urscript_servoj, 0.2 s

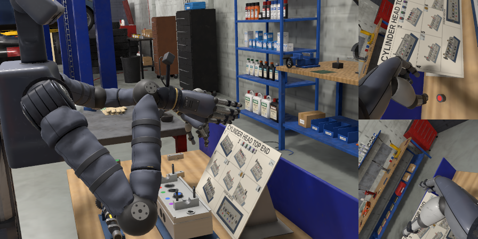R joints 30 30 -17 143 7 -93 131, 530 -194 1219, 81 57 -16, 52 -81 -27, 96, tips 15 -12 123, 21 106 124, 4 106 125, -13 107 122, -28 104 102. L joints 58 49 -61 90 72 -54 -27, 622 229 966, 22 14 -97, -55 84 0, 29, tips 15 -17 124, 15 -77 126, 7 -44 74, -10 -40 66, -21 -39 60. Torso joints 758. Base. Camera 53 -1274 1452, 30 92 -23, 95 -32 -5
servoj([0.5159, 0.5290, -0.2915, 2.4878, 0.1256, -1.6201, 2.2942]) # right
rq_move(0) # right
set_thumb([0.015, -0.012, 0.123]) # right
set_index([0.021, 0.106, 0.124]) # right
set_middle([0.004, 0.106, 0.125]) # right
set_ring([-0.013, 0.107, 0.122]) # right
set_little([-0.028, 0.104, 0.102]) # right
servoj([1.0207, 0.8504, -1.0725, 1.5708, 1.2498, -0.9444, -0.4688]) # left
rq_move(179) # left
set_thumb([0.015, -0.017, 0.124]) # left
set_index([0.015, -0.077, 0.126]) # left
set_middle([0.007, -0.044, 0.074]) # left
set_ring([-0.010, -0.040, 0.066]) # left
set_little([-0.021, -0.039, 0.060]) # left
set_torso([0.758])
set_base([0.000, 0.000, 0.0000])

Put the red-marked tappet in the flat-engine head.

servoj([0.5153, 0.5293, -0.2909, 2.4872, 0.1260, -1.6190, 2.2942]) # right
servoj([0.9631, 0.8359, -1.0667, 1.4280, 1.3704, -0.8425, -0.8250]) # left
rq_move(178) # left
set_thumb([0.015, -0.016, 0.124]) # left
set_base([0.000, 0.000, 0.0002])
